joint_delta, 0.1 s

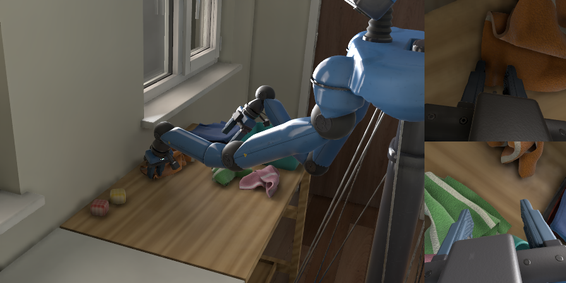R joints 10 14 124 18 -106 -51, 559 -237 125, 54 20 -82, 68 -67 29, 69. L joints -14 49 45 10 -71 -16, 756 5 19, 34 -25 -90, -50 -87 5, 29. Torso joints 536. Base. Camera -154 1469 875, 39 -84 -39, -90 -43 4

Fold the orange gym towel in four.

R500501498500500500500 L497498497500506502493 B500500500
